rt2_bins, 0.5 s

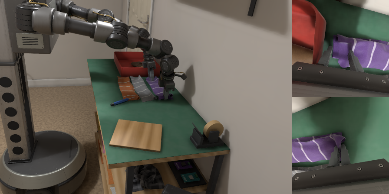R 722 -259 19, 8 20 -98, 7 -98 -19, 6. L 703 18 17, 19 -4 -98, 4 -100 5, 45. Base. Camera 327 -1428 608, 21 87 -44, 98 -20 8

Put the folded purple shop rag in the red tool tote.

0 128 128 128 128 128 128 241 128 126 126 126 127 128 159 128 128 128
